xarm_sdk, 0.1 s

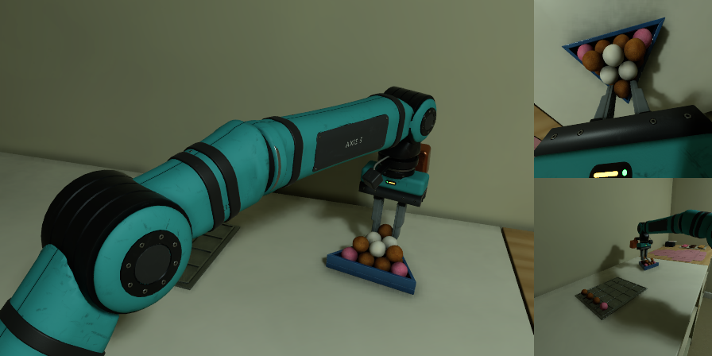R 1011 -163 64, 0 0 -100, -12 99 0, 27. Camera 166 -444 558, 76 50 -42, 56 -83 5
arm.set_servo_cartesian([1010.8, -163.1, 64.4, 179.8, 0.1, -173.3])
arm.set_gripper_position(208)

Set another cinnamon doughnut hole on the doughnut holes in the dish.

arm.set_servo_cartesian([1010.9, -163.4, 57.8, 180.2, -0.1, -173.3])
arm.set_gripper_position(301)
